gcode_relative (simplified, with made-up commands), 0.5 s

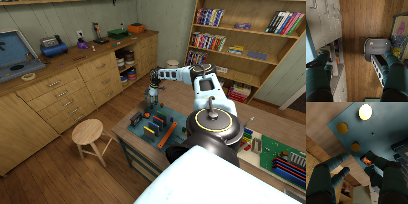R 454 -540 87, 12 19 -97, -87 50 -1, 34, tips 18 -25 131, 19 25 131, -19 25 131, -19 -25 131. L 296 357 232, 1 0 -100, 0 -100 0, 112, tips 19 66 131, 19 -66 131, -19 -66 131, -19 66 131. Base. Head -55 44. Camera 95 -68 660, 41 -59 -69, -82 -57 0

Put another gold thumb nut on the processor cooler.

T1 G91 G1 X1.6 Y0.1 Z-0.8 A0.0 B0.1 C0.0 S34.5
T2 G91 G1 X1.9 Y0.1 Z-0.6 A0.0 B0.1 C0.0 S111.7
M100 (base) 0.3 0.0 0.0
